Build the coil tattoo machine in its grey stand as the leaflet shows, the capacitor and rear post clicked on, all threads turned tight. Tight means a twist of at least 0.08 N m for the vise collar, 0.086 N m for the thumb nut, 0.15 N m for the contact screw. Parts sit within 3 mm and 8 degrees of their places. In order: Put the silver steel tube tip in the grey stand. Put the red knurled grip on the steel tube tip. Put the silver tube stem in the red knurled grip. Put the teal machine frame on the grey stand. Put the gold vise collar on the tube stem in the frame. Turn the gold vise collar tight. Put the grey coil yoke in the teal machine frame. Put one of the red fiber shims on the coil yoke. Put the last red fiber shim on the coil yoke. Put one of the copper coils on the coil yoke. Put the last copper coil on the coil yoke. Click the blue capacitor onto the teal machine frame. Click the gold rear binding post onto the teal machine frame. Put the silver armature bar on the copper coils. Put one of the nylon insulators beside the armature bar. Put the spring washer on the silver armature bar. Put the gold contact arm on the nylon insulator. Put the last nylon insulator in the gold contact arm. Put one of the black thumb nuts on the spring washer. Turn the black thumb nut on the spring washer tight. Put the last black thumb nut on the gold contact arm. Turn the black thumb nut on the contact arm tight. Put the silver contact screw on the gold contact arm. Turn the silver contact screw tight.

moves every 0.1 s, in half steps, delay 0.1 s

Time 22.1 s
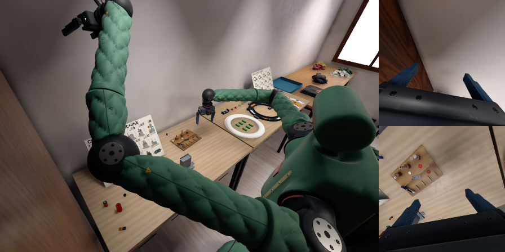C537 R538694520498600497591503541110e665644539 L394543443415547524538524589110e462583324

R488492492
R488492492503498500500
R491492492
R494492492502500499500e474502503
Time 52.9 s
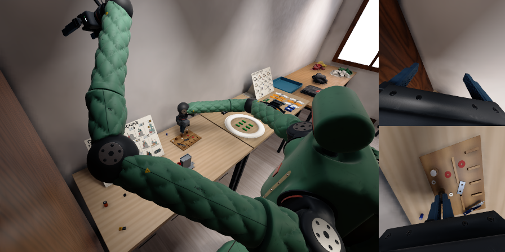C537 R498726528499600500568500427006e625662537 L394543443415547524538524589110e462583324

R503460497
R498450494
R481446480e459488497
R461448459
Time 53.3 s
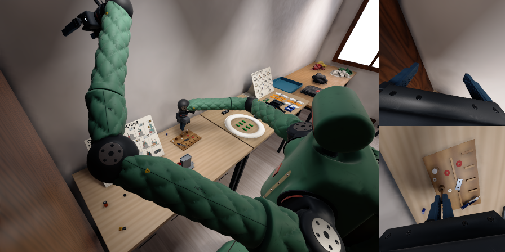C537 R497718527499600500568501427006e625660537 L394542443415546524538524589110e462583324

R454450434
R458454411
R466458399
R475466391
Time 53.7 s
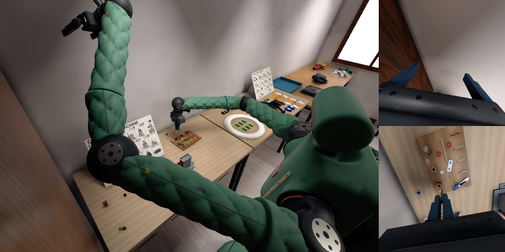C537 R488707512499600500568501427006e615658536 L394543443415547524538524589110e462583324

R484472389
R488476388
R493480384
R497484386
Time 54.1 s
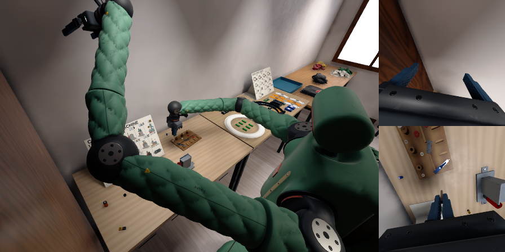C537 R484702488499600500568501427006e604659533 L395542443415547524538524589110e462583324

R503488387
R509492382499500498500
R517496382
R522498389e451514475
